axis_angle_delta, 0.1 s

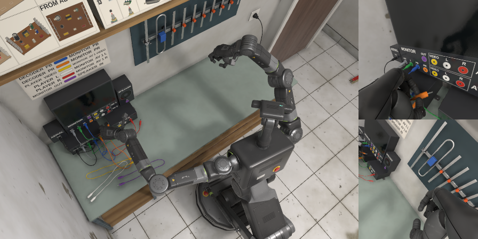R 501 58 527, 0 0 -100, 87 50 0, 8, tips 18 31 106, 18 64 108, 7 43 74, -10 40 66, -22 39 60. L 586 667 152, 52 -5 -85, -38 -91 -18, 1, tips 18 -34 106, 19 -55 109, 6 -45 62, -10 -43 56, -22 -42 51. Base. Camera -143 668 1604, 37 -25 -89, -45 -89 6

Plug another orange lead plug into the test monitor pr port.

right position: 0.0 0.0 0.0; rotation: 0.98 0.19 0.10 0.1; gripper: 0.8; thumb: 0.0 0.0 0.0; index: 0.0 0.0 0.0; middle: 0.0 0.0 0.0; ring: 0.0 0.0 0.0; little: 0.0 0.0 0.0
left position: 1.5 3.3 0.6; rotation: 0.17 -0.02 0.99 15.7; gripper: 0.0; thumb: 0.1 -1.0 -0.5; index: 0.2 1.0 -0.6; middle: 0.0 0.0 0.0; ring: 0.0 0.0 0.0; little: 0.1 0.1 0.1
base: 0.0 0.0 0.0
